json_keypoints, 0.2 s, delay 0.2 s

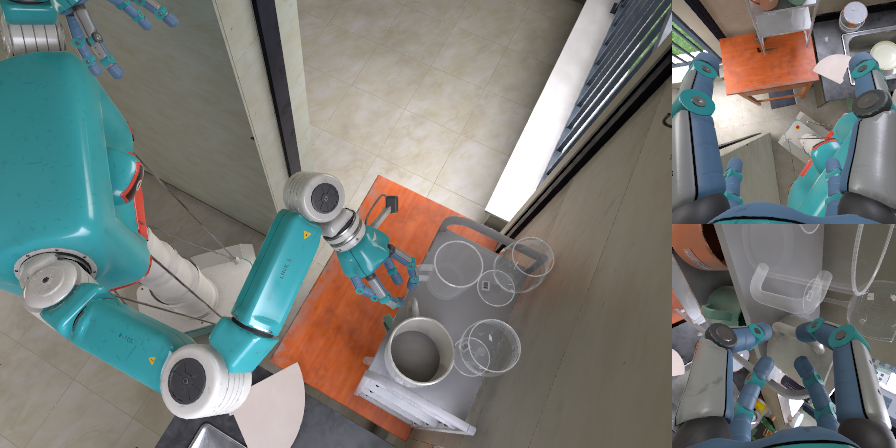R 560 -419 1386, 44 -60 -66, -30 -80 52, 33, tips 0 -24 123, 23 0 123, 0 23 123, -23 0 123. L 273 -24 1596, 37 -46 -81, -25 -89 39, 126, tips 0 73 123, 73 0 123, 0 -73 123, -73 0 123. Camera 421 -579 2153, 9 35 -93, 96 -27 -1
{"right": {"points": [506.8, -347.3, 1465.5, 568.0, -398.4, 1372.0, 552.2, -440.6, 1399.6], "thumb": [0.0, -23.5, 123.2], "index": [22.8, 0.0, 122.7], "middle": [0.0, 22.7, 122.7], "ring": [-22.8, 0.0, 122.7]}, "left": {"points": [228.5, 31.1, 1692.8, 255.3, -89.0, 1625.0, 291.2, 40.4, 1567.5], "thumb": [0.0, 72.7, 123.1], "index": [72.8, 0.0, 123.1], "middle": [0.0, -72.8, 123.1], "ring": [-72.8, 0.0, 123.1]}}

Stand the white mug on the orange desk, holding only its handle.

{"right": {"points": [508.6, -350.3, 1462.7, 570.0, -401.0, 1368.9, 553.9, -444.0, 1397.2], "thumb": [0.0, -23.4, 123.3], "index": [23.3, 0.0, 122.9], "middle": [0.0, 23.7, 122.9], "ring": [-23.7, 0.0, 122.9]}, "left": {"points": [228.2, 31.0, 1692.8, 255.0, -89.1, 1625.0, 291.0, 40.3, 1567.5]}}
